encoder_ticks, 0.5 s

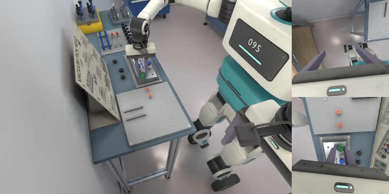R joints 87 64 -91 112 -93 86 150, 417 -303 38, 0 0 -100, 98 -20 0, 29. L joints 144 61 -116 119 -58 98 -126, 340 275 249, 0 0 -100, 0 -100 0, 128. Torso joints 363. Base. Camera 568 323 653, -16 -60 -78, -95 30 -4
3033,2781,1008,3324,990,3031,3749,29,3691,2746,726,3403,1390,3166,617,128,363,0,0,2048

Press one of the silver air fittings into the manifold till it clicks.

3035,2782,1010,3324,992,3034,3754,44,3690,2746,726,3403,1390,3166,617,128,363,0,0,2048
